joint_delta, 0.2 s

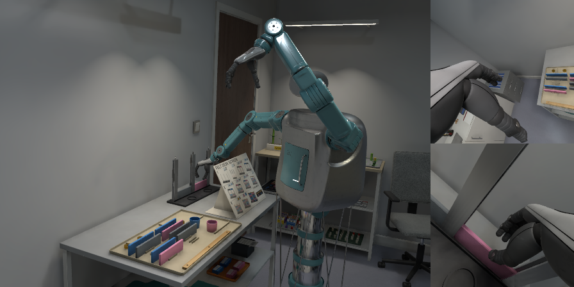R joints 53 87 -106 67 -23 -11 151, 317 -746 94, 15 -10 -98, 69 -70 18, 29, tips 15 25 124, 22 69 125, 4 69 125. L joints 127 23 -59 66 74 -115 38, 479 184 705, 0 0 -100, -100 0 0, 96, tips 15 12 123, 21 -106 124, 4 -106 125. Torso joints 428. Base. Camera 1064 1463 750, -35 -92 -18, -94 35 4

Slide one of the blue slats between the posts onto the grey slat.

R530580510625660463301501t500500500i500500500m500500500 L500500500501500500500500 B500500500
